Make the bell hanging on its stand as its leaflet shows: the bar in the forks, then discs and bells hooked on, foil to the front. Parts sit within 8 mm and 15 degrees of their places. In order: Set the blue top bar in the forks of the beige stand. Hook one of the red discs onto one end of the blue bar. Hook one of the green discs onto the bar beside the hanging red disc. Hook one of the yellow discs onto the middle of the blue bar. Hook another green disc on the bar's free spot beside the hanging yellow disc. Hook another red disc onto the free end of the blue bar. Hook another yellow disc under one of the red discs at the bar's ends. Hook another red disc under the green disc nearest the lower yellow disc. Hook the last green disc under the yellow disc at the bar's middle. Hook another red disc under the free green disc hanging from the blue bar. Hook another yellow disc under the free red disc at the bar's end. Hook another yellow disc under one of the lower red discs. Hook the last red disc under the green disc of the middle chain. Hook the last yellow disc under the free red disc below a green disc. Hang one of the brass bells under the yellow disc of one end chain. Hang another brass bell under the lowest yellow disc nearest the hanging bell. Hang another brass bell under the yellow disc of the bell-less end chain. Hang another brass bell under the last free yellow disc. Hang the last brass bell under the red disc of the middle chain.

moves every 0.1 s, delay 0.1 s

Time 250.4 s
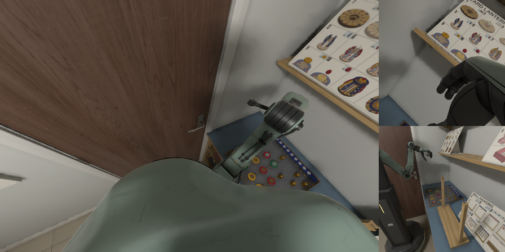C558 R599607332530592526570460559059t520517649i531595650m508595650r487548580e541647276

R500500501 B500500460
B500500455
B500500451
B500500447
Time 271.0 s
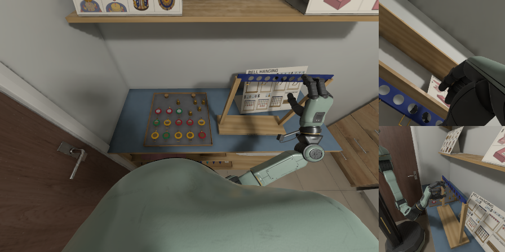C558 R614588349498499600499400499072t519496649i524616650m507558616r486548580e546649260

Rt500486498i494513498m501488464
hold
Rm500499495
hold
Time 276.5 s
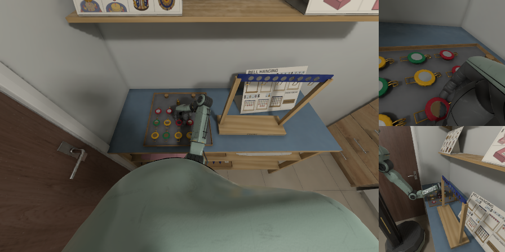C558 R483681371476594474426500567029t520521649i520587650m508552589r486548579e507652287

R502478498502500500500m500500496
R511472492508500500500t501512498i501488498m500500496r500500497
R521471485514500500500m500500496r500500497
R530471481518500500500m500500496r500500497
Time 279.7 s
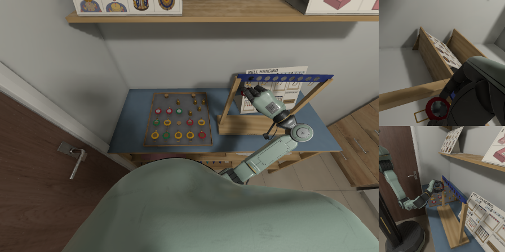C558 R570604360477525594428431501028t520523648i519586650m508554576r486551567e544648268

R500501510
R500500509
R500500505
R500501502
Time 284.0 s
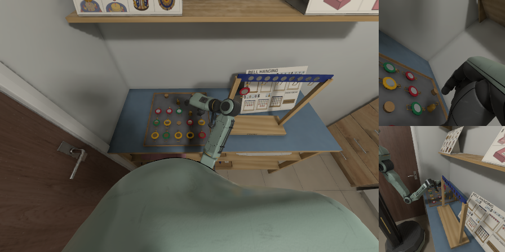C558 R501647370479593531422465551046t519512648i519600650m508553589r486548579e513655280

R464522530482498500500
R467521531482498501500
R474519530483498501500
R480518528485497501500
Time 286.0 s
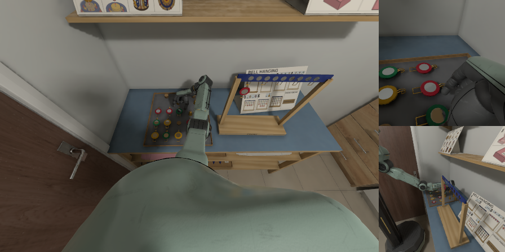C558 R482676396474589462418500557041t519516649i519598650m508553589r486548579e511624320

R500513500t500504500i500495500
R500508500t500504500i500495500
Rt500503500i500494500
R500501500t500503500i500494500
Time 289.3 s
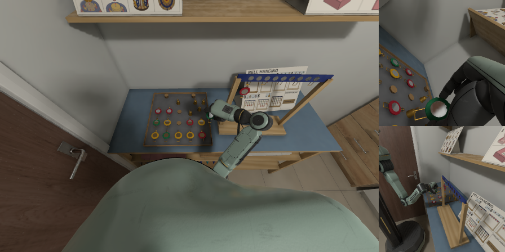C558 R535634350477581554419453536028t520523649i520586650m508554576r486552567e529655267

R548476489514499500500
R549476493513499500500
R549475498513500499500
R548475504514500499500
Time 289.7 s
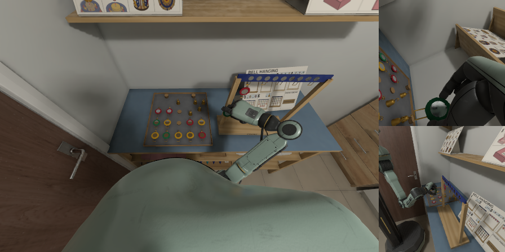C558 R556623346476568569419447524028t520523649i520586650m508554576r486552567e542650267

R547475508514500500500
R545476512514500500500
R542477516514500499500
R535481518512500499500
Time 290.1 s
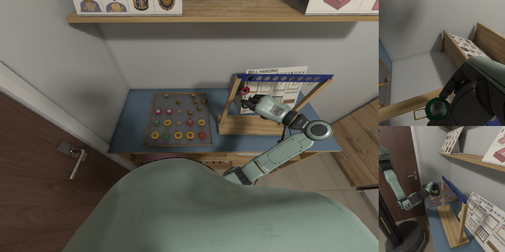C558 R576611351475551582418443511028t520523649i520586650m508554576r486552567e556640270

R527484517511500500500
R518489515508500500500
R511493512505500500500
R505496507503501500500
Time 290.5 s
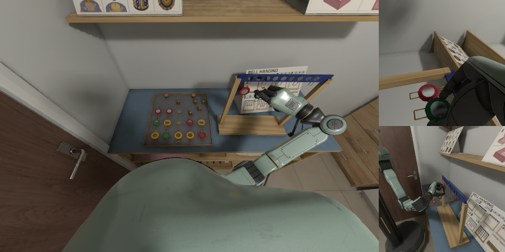C558 R587605358474539588418442501028t520523649i520586650m508554576r486552567e562634274

hold
hold
hold
R500500504500500499500
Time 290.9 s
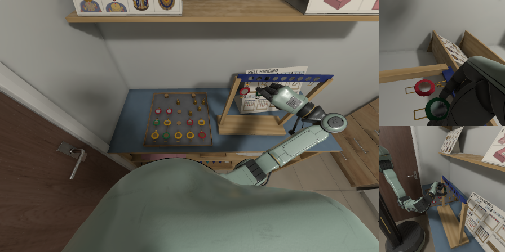C558 R587604359474538589418442501028t520523649i520586650m508554576r486552567e562634274

R500500508500501498500
R500500509
R500500508
R500500506
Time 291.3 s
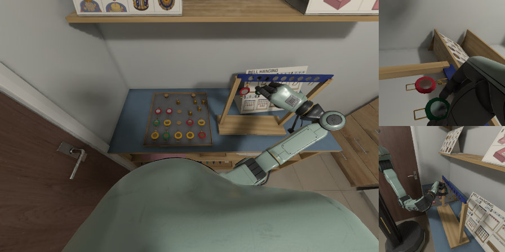C558 R588604362476538589417444502028t520523649i520586650m508554576r486552567e562633275

R500501503
R500504501
R499506500
R499506500
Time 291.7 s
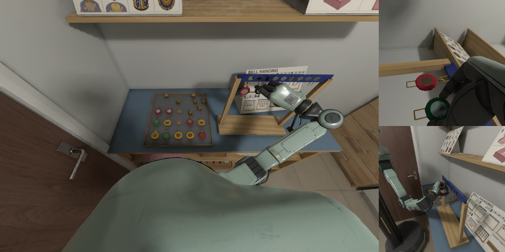C558 R588605364476538589417444502028t520523649i520586650m508554576r486552567e561633276

R500504500
R500502500
hold
hold
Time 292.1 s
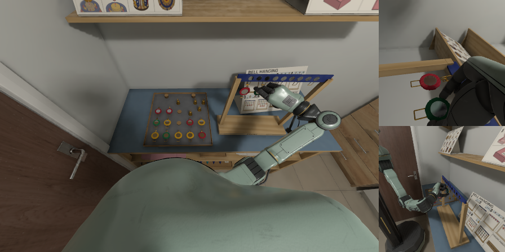C558 R587607364476538589417444502028t520523649i520586650m508554576r486552567e561633276

Rt501509499i500492499
Rt500503500i500497500
Rt500499500i501500500
Ri501500500
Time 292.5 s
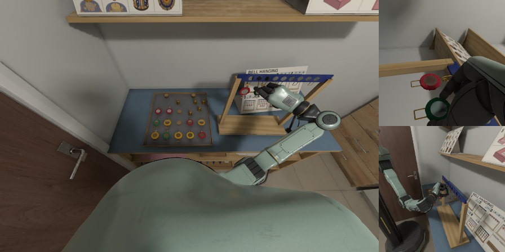C558 R587607364476538589417444502029t520522649i519587650m508554576r486552567e561633276

Rt500499500i500501500
hold
Rt500497500i500503500
Rt500493500i500509500m500499504r500498503
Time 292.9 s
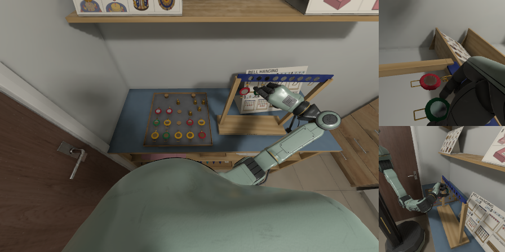C558 R587607364476538589417444502032t520520649i520588650m508554576r486552567e561633276

Rt500491500i500511500m500499507r500497507
Ri500509500m500500507r500497508
Rt500497500m500500507r500498508
Rm500500507r500499505
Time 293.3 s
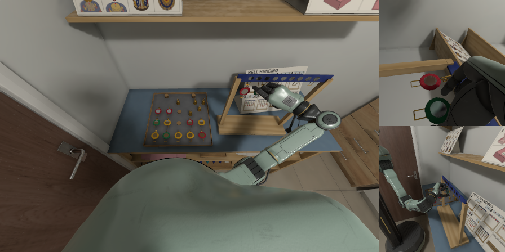C558 R587607364476538589417444502045t520512649i520599650m508553583r486549575e561633276

R500500499r500500504
hold
R500500498m500500501
R500500491
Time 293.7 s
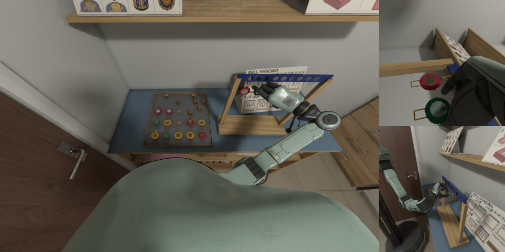C558 R588607363476538589417444502046t520512649i520600650m508553589r486548580e561633275

R497501483499500500500
R487508478494501500500
R475516477489501500500
R465520480487502501500
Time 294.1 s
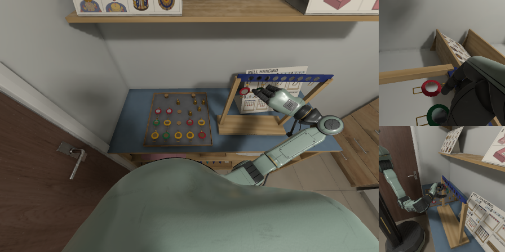C558 R584610356477544587417444506046t520512649i520600650m508553589r486549580e556640270

R460523482485503501500
R457525486484503500500
R456524490484503500500
R456524494484503501500
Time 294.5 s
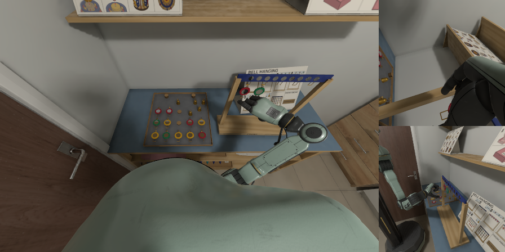C558 R564622348482565574418448526046t520512649i520600650m508553589r486549580e543650266

R455525497484503501500
R455525500485503501500
R454525501485503501500
R454525502485503501500
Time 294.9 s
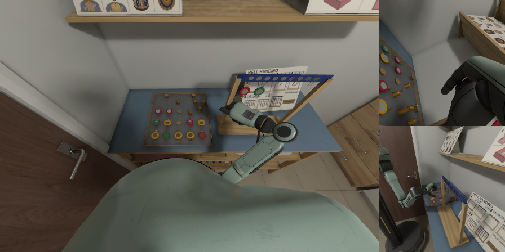C558 R544634346485581557421456542046t520512649i520600650m508553589r486549580e529656264

R455524502485504501500
R455524502485504501500
R454524501485504501500
R454525500485504501500
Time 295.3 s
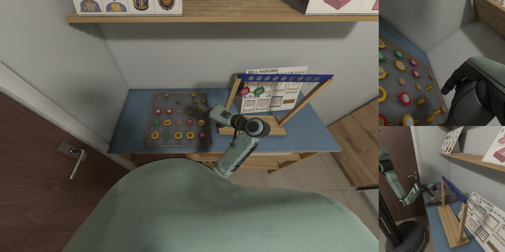C558 R526644346488591540424465555046t520512649i520600650m508553589r486549580e517660262

R455525500486504500500
R455525501486504500500
R454525501485504500500
R455524501485504500500
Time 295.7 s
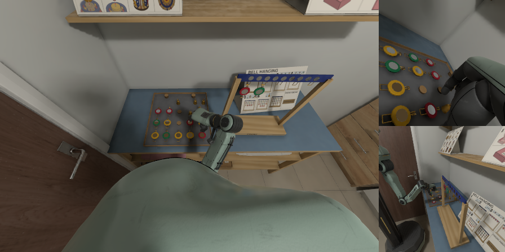C558 R506656345490598519428480566046t520512649i520600650m508553589r486549580e507662260

R457524501486504500500
R463521501488504500500
R470518500490504500500
R479515500492503501500
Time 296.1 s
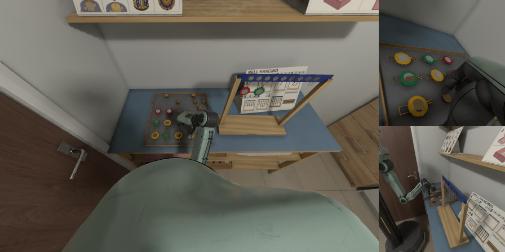C558 R489666345492600499433495574046t520512649i520600650m508553589r486549580e502662260

R486512500495502501500
R493505500
R498501500500500500500
hold
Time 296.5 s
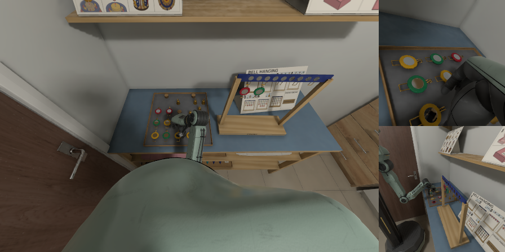C558 R483670344491599492434500576046t520512649i520600650m508553589r486549580e501663259

hold
R500511500t500504500i500498500
R500520500t500505500i500496500
R500522500
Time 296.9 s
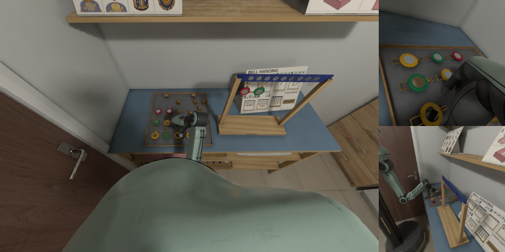C558 R483675344491599492434500575042t520514649i520598650m508553589r486549580e500663257

R500519500t500504500i500496500
R500513500t500504500i500495500
R500508500t500504500
Rt500504500i500495500
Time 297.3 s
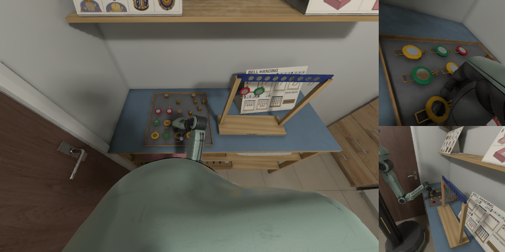C558 R483681344491599492434500575035t520519649i520593650m508553589r486549580e500663254

R500501500t500504500i500494500
Rt500504500i500494500
Rt500504500i500494500
Rt500501499i500497499
Rt500505499i500493498m500500499r500500499
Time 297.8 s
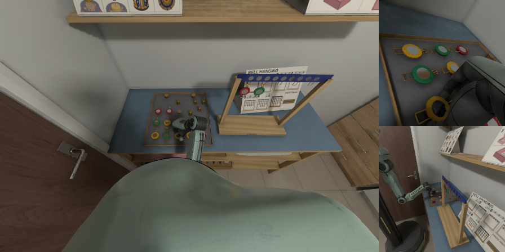C558 R483681345491599492434500575029t520522649i520588651m508553589r486549580e500664254

R501498500t501509499i501490498m500500496r500500496
R501488500t501512498i501489498
R504478500502500500500t501512498m500500496r500500496
R519473499507499501500t500512498i501489498m500500496r500500497
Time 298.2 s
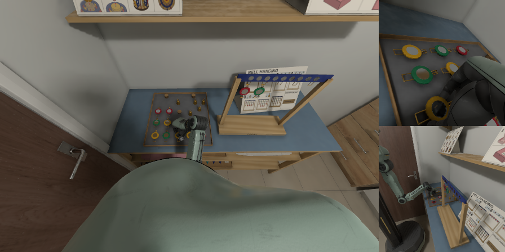C558 R484676345491599494434499575028t520523648i520586650m508553585r486549576e500663255

R535472498513499502500m500500496r500500497
R544472497516499502500m500500496r500501497
R547473497517499501500m500500496r500501497
R548474498517500500500
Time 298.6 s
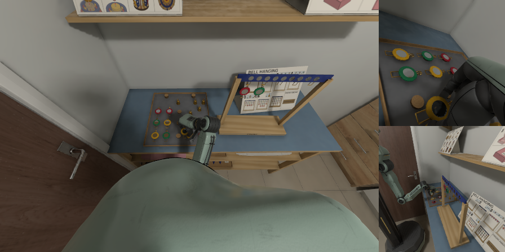C558 R499665345488598513433483573028t520523648i519586650m508553581r486549572e503663253

R548475498517500500500m500500497r500501497
R549475497517500500500
R549475498516500500500m500501498r500501497
R549475499516500500500
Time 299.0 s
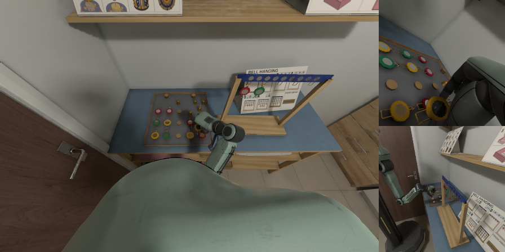C558 R520653344488591539434463565028t519523648i519586650m508553577r486550569e509663253

R549475499516500500500
R549475498516500500500
R548475497517500500500
R548475497517501500500
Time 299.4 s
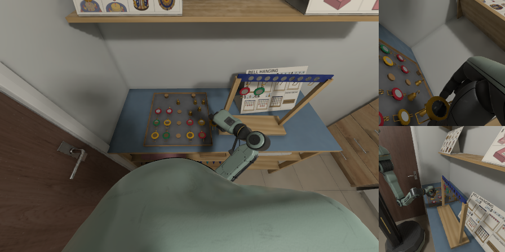C558 R541641345487579560434448554028t519523648i519586650m508554576r486551568e519661255

R548475498516501499500
R548475499517501499500
R548475500517502500500
R548475503517502500500
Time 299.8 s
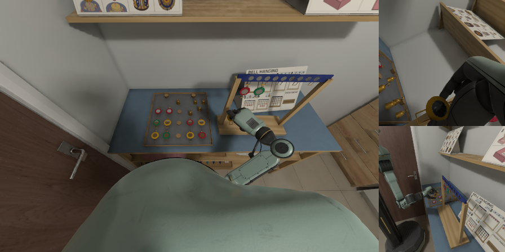C558 R562629344487561578434436539028t519523648i519586650m508554576r486551568e531657256

R547476505517502500500
R546477509517501500500
R546477513517501500500
R545478516517502500500
